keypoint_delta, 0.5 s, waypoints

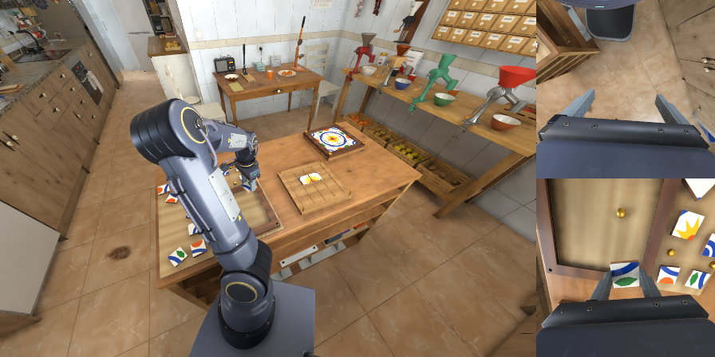R -81 574 500, 0 100 -1, -62 1 78, 48. L -462 344 -175, 0 100 0, -20 0 -98, 110. Base. Head -79 47. Camera 667, 0 73 68, 100 0 0

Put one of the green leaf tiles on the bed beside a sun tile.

R688499565488501503514501499 L500500500500500500500500500 B500500500
